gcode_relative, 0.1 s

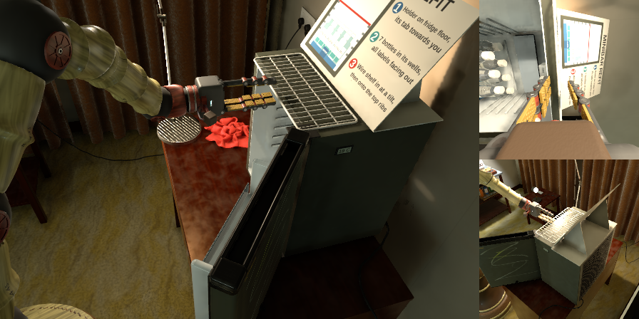R 743 243 1252, 94 -33 -2, 1 -1 100, 40. Base. Camera 193 -358 1780, 45 57 -69, 81 -59 5

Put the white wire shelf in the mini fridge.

G91 G1 X1.5 Y-0.6 Z-0.1
